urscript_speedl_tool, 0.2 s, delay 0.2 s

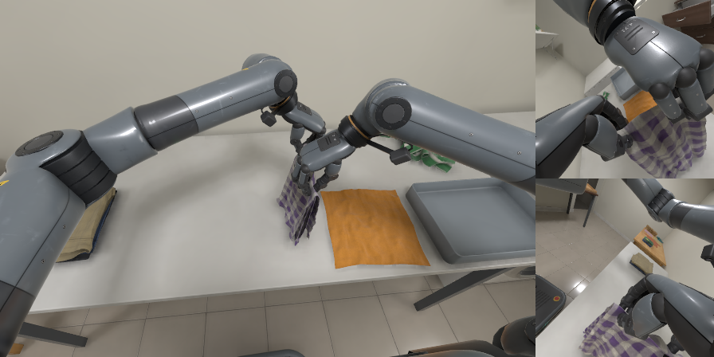R 103 403 327, 1 100 0, -100 1 -9, 1, tips 18 43 121, 25 60 125, 6 60 125, -13 55 121. L 94 402 444, -1 100 0, -100 -1 -8, 1, tips 18 -42 122, 25 -59 124, 6 -59 125, -13 -53 121. Base. Head -7 49. Camera 1488, 0 75 66, 100 0 0

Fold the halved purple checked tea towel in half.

speedl(in_tool([0.000, 0.000, 0.000, 0.00, 0.00, 0.00]), a=5) # right
rq_move(255) # right
set_thumb([0.000, 0.000, 0.000]) # right
set_index([0.000, 0.000, 0.000]) # right
set_middle([0.000, 0.000, 0.000]) # right
set_ring([0.000, 0.000, 0.000]) # right
speedl(in_tool([0.000, 0.000, 0.000, 0.00, 0.00, 0.00]), a=5) # left
rq_move(255) # left
set_thumb([0.000, 0.000, 0.000]) # left
set_index([0.000, 0.000, 0.000]) # left
set_middle([0.000, 0.000, 0.000]) # left
set_ring([0.000, 0.000, 0.000]) # left
set_base([0.000, 0.000, 0.00])
set_head([0.00, 0.00])
